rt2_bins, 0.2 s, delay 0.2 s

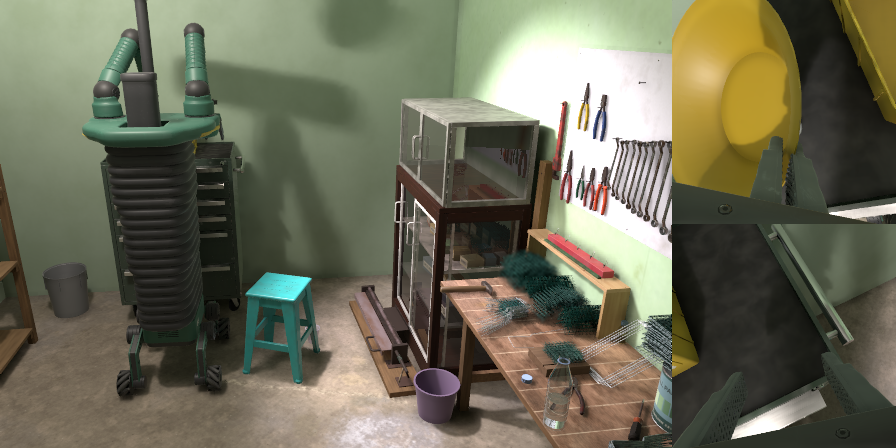R 470 -205 465, 49 -9 -87, -20 -98 -1, 76. L 558 174 498, 31 28 -91, -46 -79 -40, 6. Base. Camera -2497 -585 1021, 94 -9 -34, -9 -100 0

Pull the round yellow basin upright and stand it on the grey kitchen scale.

0 125 121 128 128 133 126 48 127 129 125 131 127 127 255 128 128 128
